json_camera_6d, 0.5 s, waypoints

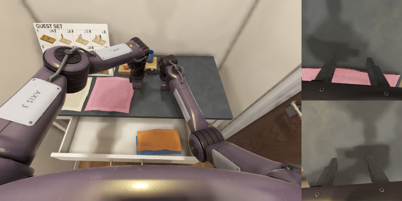R 75 -52 783, 0 53 84, 6 -84 53, 54. L -63 -60 789, 0 54 84, -7 84 -54, 55. Base. Head 0 57. Camera 1487, 0 -54 -84
{"right": {"position": [0.075, -0.052, 0.783], "rotation": [-0.998, -0.049, 0.035, 0.060, -0.844, 0.534], "gripper": 0.054}, "left": {"position": [-0.063, -0.060, 0.789], "rotation": [0.997, 0.062, -0.040, -0.074, 0.840, -0.538], "gripper": 0.055}, "base": [0.000, 0.000, 0.000], "head": [0.002, 1.001]}

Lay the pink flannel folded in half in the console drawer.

{"right": {"position": [0.075, -0.064, 0.790], "rotation": [-0.998, -0.050, 0.035, 0.061, -0.843, 0.534], "gripper": 0.057}, "left": {"position": [-0.064, -0.074, 0.797], "rotation": [0.997, 0.062, -0.038, -0.072, 0.843, -0.533], "gripper": 0.055}, "base": [0.000, 0.000, 0.000], "head": [0.003, 1.000]}
